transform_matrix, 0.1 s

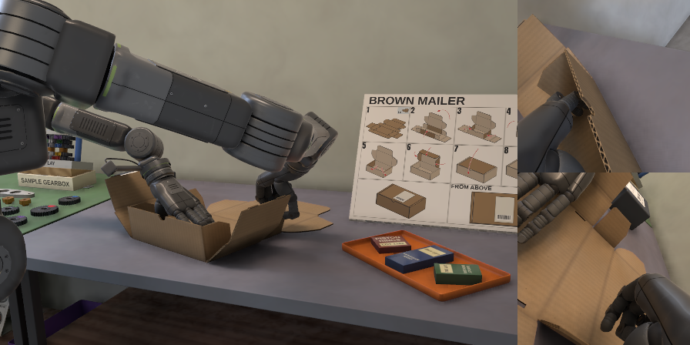R 582 -99 40, 15 8 -99, 5 99 9, 18, tips 16 17 107, 18 57 108, 6 44 74, -10 40 66, -21 39 59. L 410 26 -1, 1 0 -100, 4 100 0, 96, tips 15 36 107, 21 -130 107, 4 -131 108, -13 -131 105, -31 -125 83. Base. Camera -356 -944 427, 71 67 -22, 68 -73 -4
right matrix: -0.988 0.054 0.148 0.582 0.067 0.995 0.078 -0.099 -0.143 0.087 -0.986 0.040; gripper: 0.018; thumb: 0.016 0.017 0.107; index: 0.018 0.057 0.108; middle: 0.006 0.044 0.074; ring: -0.010 0.040 0.066; little: -0.021 0.039 0.059
left matrix: -0.999 0.040 0.014 0.410 0.040 0.999 0.000 0.026 -0.014 0.000 -1.000 -0.001; gripper: 0.096; thumb: 0.015 0.036 0.107; index: 0.021 -0.130 0.107; middle: 0.004 -0.131 0.108; ring: -0.013 -0.131 0.105; little: -0.031 -0.125 0.083
base: 0.000 0.000 0.000

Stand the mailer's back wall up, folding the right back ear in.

right matrix: -0.988 0.054 0.147 0.582 0.067 0.995 0.079 -0.100 -0.142 0.088 -0.986 0.039; gripper: 0.016; thumb: 0.017 0.017 0.106; index: 0.019 0.052 0.108; little: -0.021 0.039 0.060
left matrix: -0.999 0.035 0.006 0.409 0.035 0.998 0.052 0.028 -0.004 0.052 -0.999 -0.010; middle: 0.001 -0.125 0.112; ring: -0.013 -0.130 0.105
